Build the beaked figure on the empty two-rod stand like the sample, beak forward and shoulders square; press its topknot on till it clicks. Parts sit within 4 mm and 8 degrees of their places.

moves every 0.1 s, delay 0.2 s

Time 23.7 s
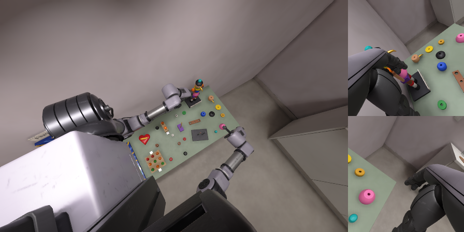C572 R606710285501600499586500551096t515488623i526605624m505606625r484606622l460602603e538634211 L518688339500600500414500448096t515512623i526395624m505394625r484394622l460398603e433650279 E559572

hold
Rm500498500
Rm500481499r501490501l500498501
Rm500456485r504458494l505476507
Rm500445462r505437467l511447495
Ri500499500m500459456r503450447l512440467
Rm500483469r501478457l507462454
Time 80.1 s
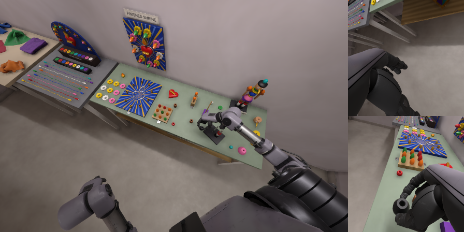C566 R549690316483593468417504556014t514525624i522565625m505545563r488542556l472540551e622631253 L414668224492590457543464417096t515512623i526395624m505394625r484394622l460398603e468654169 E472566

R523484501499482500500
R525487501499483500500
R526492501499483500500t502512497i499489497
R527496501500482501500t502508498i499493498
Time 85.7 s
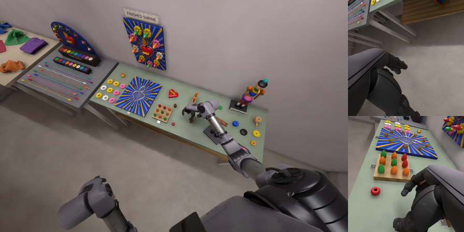C566 R522699341478594474431504573028t515517625i523575626m505543574r489540566l473538559e579651261 L414668224492590457543464417096t515512623i526395624m505394625r484394622l460398603e468654169 E472566

R480505534501518499500
R482507535501518499500
R483509536501518498500
R485510534501517498500
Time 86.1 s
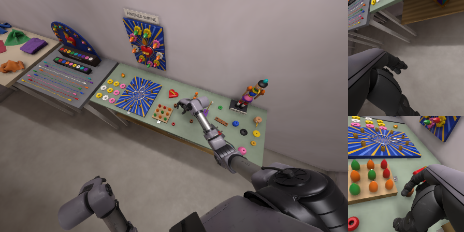C566 R511701356473594481453504588028t515517625i523575626m505543574r489540566l473538559e563651266 L414668224492590457543464417096t515512623i526395624m505394625r484394622l460398603e468654169 E472566

R488511527501514499500
R492511520501511499500
R497508510501506499500
hold
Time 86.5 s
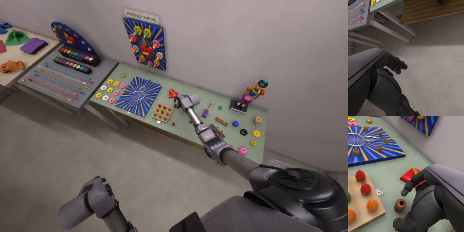C566 R504705369471595488475504597028t515517625i523575626m505543574r489540566l473538559e550646274 L414668224492590457543464417096t515512623i526395624m505394625r484394622l460398603e468654169 E472566

hold
hold
R499505505t501502500i500498500
R498511510t501504499i500496499
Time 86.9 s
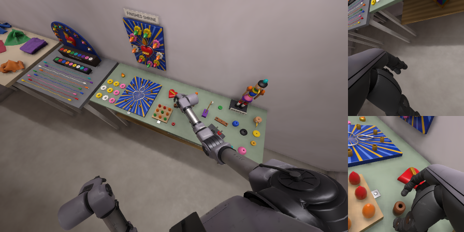C566 R504707371471595490478504597028t515517625i523575626m505543574r489540566l473538559e547645276 L414668224492590457543464417096t515512623i526395624m505394625r484394622l460398603e468654169 E472566

R499515509t501509499i499491499m500500498r500500498l500500499
R500519504t500501500i500499500m500501500r500499500l500500501
R500520500i500503501r500500501
R500517499m500500501r500500501l500500501
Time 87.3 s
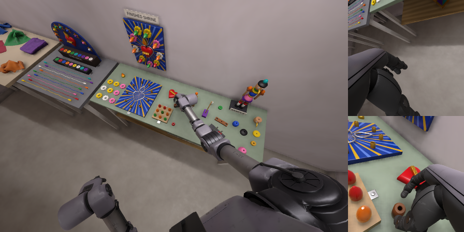C566 R503712374471595490478504597019t516522624i522569625m505543573r489540565l473538559e545642280 L414668224492590457543464417096t515512623i526395624m505394625r484394622l460398603e468654169 E472566

R500510500i500502500
hold
hold
hold
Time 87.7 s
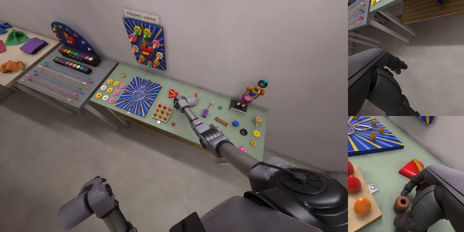C566 R503718374471595490478504597024t515520624i523573626m505543574r489540566l473538560e544640283 L414668224492590457543464417096t515512623i526395624m505394625r484394622l460398603e468654169 E472566

Rt500502500i500498500
Rt500505500i500495500
Rt500505500
Rt500505500i500495500
Rt500504500i500495500
Rt500504500i500495500
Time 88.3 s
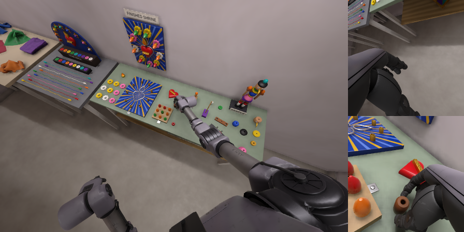C566 R503718374471595490478504597018t515523624i522569626m505543574r489540566l473538560e543640283 L414668224492590457543464417096t515512623i526395624m505394625r484394622l460398603e468654169 E472566

Rt500504500i500495500
Rt500501500i500498500
Rt501506499i500493498m500500499r500500499l500500499
Rt501511497i499489496m500500497r500500497l500500497
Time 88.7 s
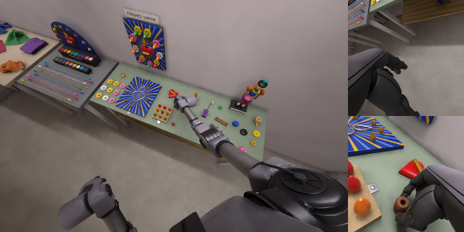C566 R503718374471595490478504597012t515527625i522565626m505543574r489540566l473538560e543640283 L414668224492590457543464417096t515512623i526395624m505394625r484394622l460398603e468654169 E472566

R500499500t502514496i499486495
R502491498500501500500t502514496m500500497r500500497l500500497
R505483495500503500500t503515496i499486495m500500497r500500497l500500498
R515477487500507500500m500500497l500500498
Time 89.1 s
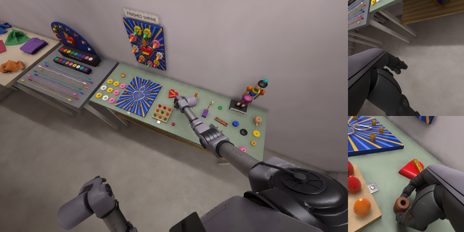C566 R503718374471595490478504597010t514528624i522563625m505543572r489540564l473538558e544640283 L414668224492590457543464417096t515512623i526395624m505394625r484394622l460398603e468654169 E472566

R525473478500511500500m500500497r500500497l500500498
R532473472500514500500
R534474470500516500500m500500497r500501497l500501498
R536474469500516500500
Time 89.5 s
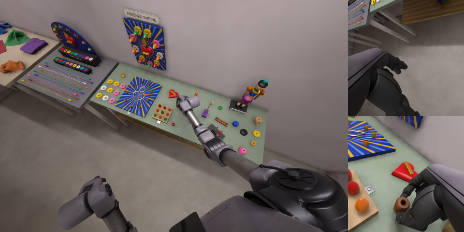C566 R510708369471595493488503599010t514528624i522563625m505544568r489540560l473538555e551648271 L414668224492590457543464417096t515512623i526395624m505394625r484394622l460398603e468654169 E472566

R538474468500516500500m500500497r500501498l500501498
R538476467499516500500
R537478468499515500500
R537478468500515500500m500501499r500501499l500501499
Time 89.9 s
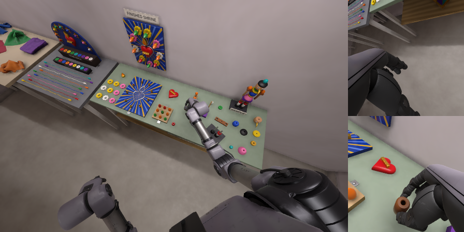C566 R525696355470595501512503599010t514528624i522563625m505544565r488541557l473539553e563654253 L414668224492590457543464417096t515512623i526395624m505394625r484394622l460398603e468654169 E472566

R538478467500516500500
R538481467499516500500
R539482467499516500500
R539484467499516500500
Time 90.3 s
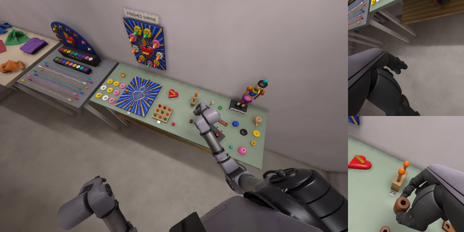C566 R542686342471595509535502594010t514528624i522563625m505544563r488542556l472540551e576655239 L414668224492590457543464417096t515512623i526395624m505394625r484394622l460398603e468654169 E472566

R540486466500516500500
R541491465500516500500
R541495464499516500500
R540499466499515500500
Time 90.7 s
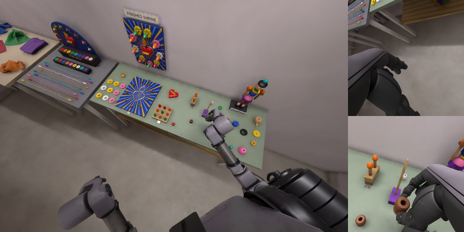C566 R559679327473595515557503582010t514528624i522563625m505545563r488542556l472540551e592650227 L414668224492590457543464417096t515512623i526395624m505394625r484394622l460398603e468654169 E472566

R536503470500514500500
R528508477500511499500
R517510484499508499500
R508507493
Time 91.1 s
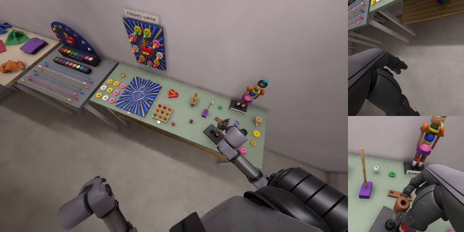C566 R577678313477595521574503567010t514528624i522563625m505545563r488542556l472540551e613637216 L414668224492590457543464417096t515512623i526395624m505394625r484394622l460398603e468654169 E472566

R502503498500501500500t505515496r500501500
hold
hold
R501503500
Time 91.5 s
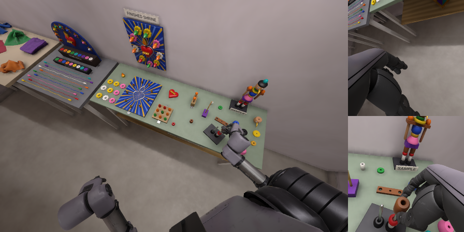C566 R582681309479595522579503561010t514528624i522563625m505545563r488542556l472540551e616633213 L414668224492590457543464417096t515512623i526395624m505394625r484394622l460398603e468654169 E472566

R501505500
R501506499
R500506500
R500507500
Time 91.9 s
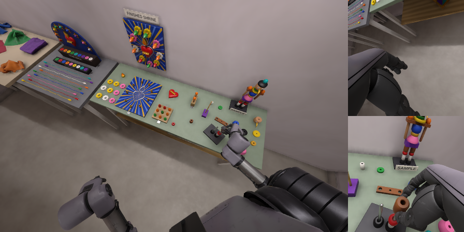C566 R582682308479595522579503561011t516528624i522563625m505545563r488543556l472540551e616633213 L414668224492590457543464417096t515512623i526395624m505394625r484394622l460398603e468654169 E472566

R500509500
R500514500t502515496
R500519500
R500522500
